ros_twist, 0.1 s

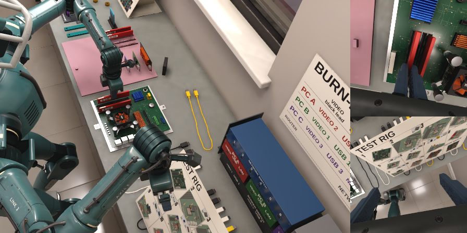R 446 -401 362, 17 -1 -98, -4 -100 0, 110. L 400 151 68, 0 0 -100, 17 -99 0, 5. Base. Camera 296 -757 1170, 23 55 -80, 96 -25 11

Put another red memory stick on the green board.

right_twist: {linear: {x: 0.000, y: 0.000, z: 0.000}, angular: {x: 0.00, y: 0.00, z: 0.00}}
right_gripper: {position: 0.110}
left_twist: {linear: {x: -0.008, y: -0.010, z: -0.012}, angular: {x: 0.00, y: 0.00, z: 0.00}}
left_gripper: {position: 0.000}
cmd_vel: {linear: {x: 0.000, y: 0.000}, angular: {z: 0.00}}
